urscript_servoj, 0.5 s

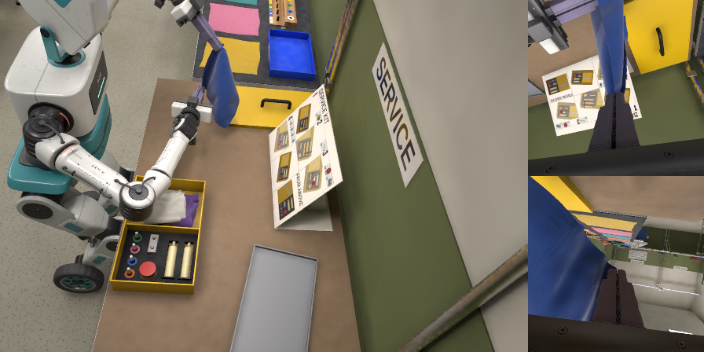R joints 79 35 -89 109 -58 11 -42, 448 132 153, 14 97 -18, -99 15 0, 2. L joints 142 38 -98 103 -77 77 -129, 498 108 359, 64 -19 -74, 28 96 0, 2. Torso joints 239. Base. Camera 494 -1046 1131, 13 63 -77, 99 -4 13
servoj([1.3853, 0.6105, -1.5577, 1.9050, -1.0170, 0.1886, -0.7388]) # right
rq_move(251) # right
servoj([2.4720, 0.6658, -1.7069, 1.7921, -1.3414, 1.3487, -2.2533]) # left
rq_move(251) # left
set_torso([0.239])
set_base([0.000, 0.000, 0.0000])

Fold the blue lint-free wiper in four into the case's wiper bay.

rq_move(255) # right
servoj([2.4719, 0.6659, -1.7067, 1.7920, -1.3413, 1.3486, -2.2543]) # left
rq_move(255) # left
set_base([0.000, 0.000, 0.0003])
